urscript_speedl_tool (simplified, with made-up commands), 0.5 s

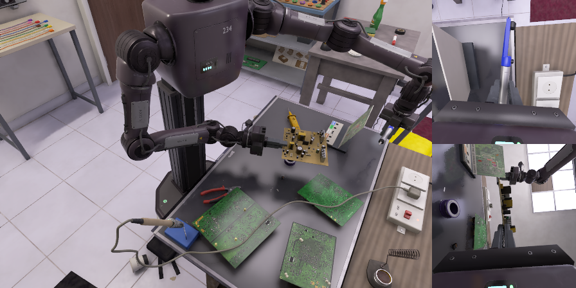R 252 713 731, 97 -2 -24, -2 -100 1, 2. L 671 726 804, 2 100 9, 74 5 -67, 18. Base. Camera 847, 0 70 72, 100 0 0

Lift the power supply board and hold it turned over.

right: speedl(in_tool([0.001, 0.000, 0.000, 0.00, 0.00, 0.00]), a=5)
right: rq_move(255)
left: speedl(in_tool([0.002, -0.003, 0.096, 0.09, 0.00, 0.01]), a=5)
left: rq_move(255)
set_base([0.000, 0.000, 0.000])
